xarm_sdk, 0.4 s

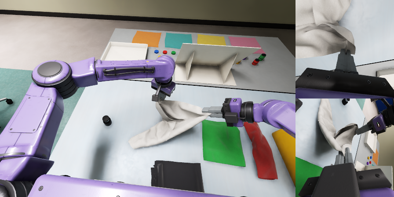R 415 -206 212, 30 74 -60, 52 40 76, 6. L 513 -29 159, 12 -7 -99, 48 88 -1, 3. Base. Head 6 54. Camera 123 7 683, 58 6 -81, 10 -100 0
right.set_servo_cartesian([415.1, -206.1, 211.6, 128.4, -15.4, 146.3])
right.set_gripper_position(52)
left.set_servo_cartesian([513.3, -28.7, 158.8, -179.6, 7.8, 151.7])
left.set_gripper_position(24)
base.move(0.0, 0.0, 0.0)
head.move(5.7, 54.4)

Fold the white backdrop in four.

right.set_servo_cartesian([449.9, -193.7, 244.2, 126.4, -12.9, 148.8])
right.set_gripper_position(0)
left.set_servo_cartesian([518.5, 16.7, 212.2, -180.0, 9.6, 160.6])
left.set_gripper_position(41)
head.move(5.7, 54.5)
